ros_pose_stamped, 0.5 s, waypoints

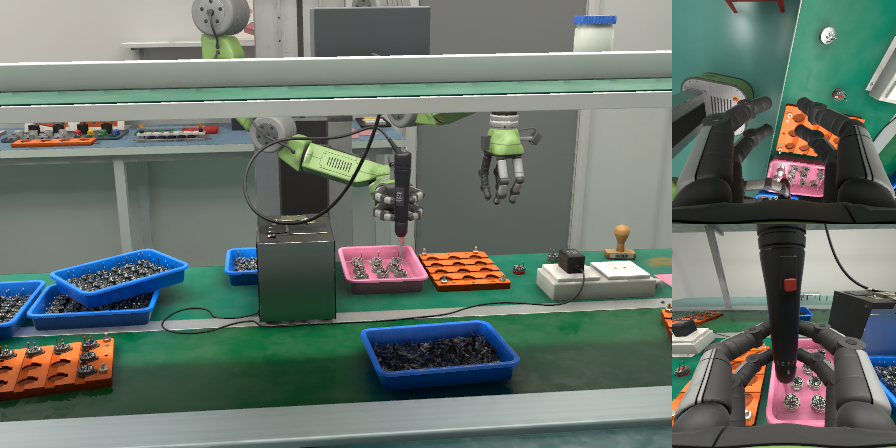R 478 189 127, 100 0 -2, 0 -100 1, 23, tips 19 -19 146, 18 21 146, -18 20 146, -18 -18 146. L 433 414 138, 0 0 -100, 98 18 0, 27, tips 18 22 147, 18 -21 147, -18 -21 147, -18 21 147. Base. Camera 1971 -67 525, -96 7 -27, 8 100 -1
right_pose: {position: {x: 0.4776, y: 0.1887, z: 0.1274}, orientation: {x: 0.712, y: 0.005, z: 0.702, w: 0.003}}
right_gripper: {position: 0.0234}
right_thumb: {thumb_x: 0.0185, thumb_y: -0.0188, thumb_z: 0.1463}
right_index: {index_x: 0.0184, index_y: 0.0206, index_z: 0.1457}
right_middle: {middle_x: -0.0184, middle_y: 0.0202, middle_z: 0.1457}
right_ring: {ring_x: -0.0184, ring_y: -0.0183, ring_z: 0.1456}
left_pose: {position: {x: 0.4332, y: 0.4143, z: 0.1383}, orientation: {x: 0.642, y: 0.767, z: -0.001, w: 0.003}}
left_gripper: {position: 0.0271}
left_thumb: {thumb_x: 0.0184, thumb_y: 0.0217, thumb_z: 0.1466}
left_index: {index_x: 0.0184, index_y: -0.0214, index_z: 0.1468}
left_middle: {middle_x: -0.0184, middle_y: -0.0214, middle_z: 0.1468}
left_ring: {ring_x: -0.0184, ring_y: 0.0215, ring_z: 0.1467}
base: {forward: 0.0000, left: 0.0000, turn_left: 0.000}

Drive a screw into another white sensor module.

right_pose: {position: {x: 0.4775, y: 0.1874, z: 0.1230}, orientation: {x: 0.715, y: 0.005, z: 0.699, w: 0.004}}
right_gripper: {position: 0.0085}
right_thumb: {thumb_x: 0.0185, thumb_y: 0.0136, thumb_z: 0.1300}
right_index: {index_x: 0.0194, index_y: -0.0270, index_z: 0.1120}
right_middle: {middle_x: -0.0174, middle_y: -0.0267, middle_z: 0.1148}
right_ring: {ring_x: -0.0174, ring_y: 0.0256, ring_z: 0.1166}
left_pose: {position: {x: 0.4337, y: 0.4145, z: 0.1382}, orientation: {x: 0.642, y: 0.767, z: -0.001, w: 0.002}}
left_gripper: {position: 0.0272}
left_thumb: {thumb_x: 0.0184, thumb_y: 0.0218, thumb_z: 0.1473}
left_index: {index_x: 0.0184, index_y: -0.0218, index_z: 0.1469}
left_middle: {middle_x: -0.0184, middle_y: -0.0218, middle_z: 0.1469}
left_ring: {ring_x: -0.0184, ring_y: 0.0218, ring_z: 0.1468}
